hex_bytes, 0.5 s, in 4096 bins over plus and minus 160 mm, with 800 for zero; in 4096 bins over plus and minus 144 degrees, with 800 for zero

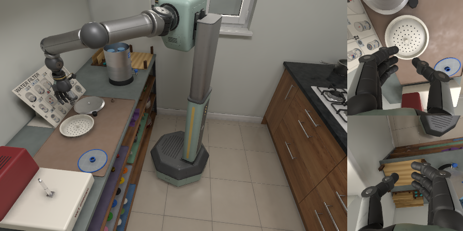R -107 500 1761, 0 100 1, -17 1 -99, 25, tips 0 -23 145, 23 21 147, 0 21 146, -23 20 146. L -561 677 874, -4 100 2, 90 4 -44, 28, tips 0 24 145, 23 -22 147, 0 -22 147, -23 -22 147. Base. Camera 1723, 2 66 75, 100 -3 0

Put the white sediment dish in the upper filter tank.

7FB7FF802800800800CCA8008008008008008008008008008008008007C884AD8C7FF8007FCC5E800800800800800800800800800800800800800800800
